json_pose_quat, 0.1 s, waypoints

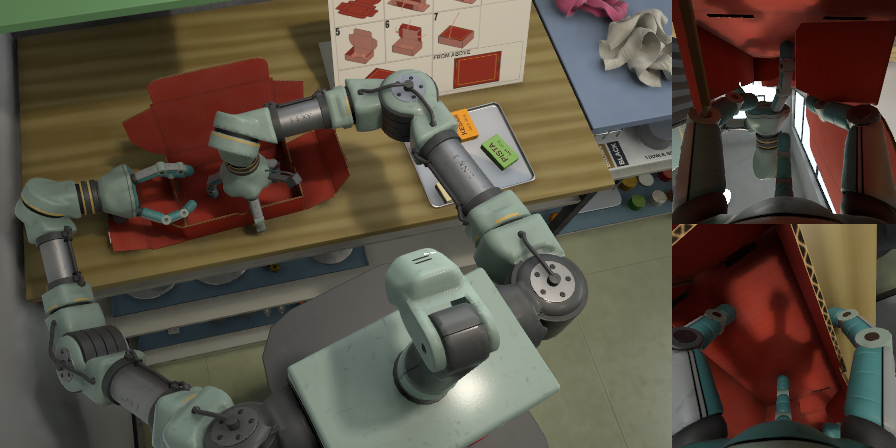R 492 32 16, -1 -1 -100, -37 93 0, 118, tips 0 -66 147, 51 29 148, -66 36 145. L 544 136 90, -15 -96 -24, 87 -1 -49, 60, tips 0 36 146, 35 -22 147, -33 -19 146. Base. Camera -37 176 1116, 34 -22 -91, -47 -88 4
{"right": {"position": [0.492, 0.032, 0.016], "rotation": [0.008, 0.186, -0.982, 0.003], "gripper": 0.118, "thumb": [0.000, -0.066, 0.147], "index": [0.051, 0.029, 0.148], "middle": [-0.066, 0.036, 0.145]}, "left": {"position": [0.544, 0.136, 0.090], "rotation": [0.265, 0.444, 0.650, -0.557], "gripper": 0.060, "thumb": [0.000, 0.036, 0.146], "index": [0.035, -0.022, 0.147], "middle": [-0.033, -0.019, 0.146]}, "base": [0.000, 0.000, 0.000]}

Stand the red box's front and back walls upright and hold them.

{"right": {"position": [0.487, 0.030, 0.000], "rotation": [0.036, 0.186, -0.982, 0.005], "gripper": 0.105, "thumb": [0.000, -0.065, 0.147], "index": [0.056, 0.032, 0.147], "middle": [-0.058, 0.033, 0.147]}, "left": {"position": [0.546, 0.134, 0.074], "rotation": [0.271, 0.439, 0.646, -0.563], "gripper": 0.074, "thumb": [0.000, 0.047, 0.147], "index": [0.047, -0.016, 0.146], "middle": [-0.033, -0.019, 0.147]}}
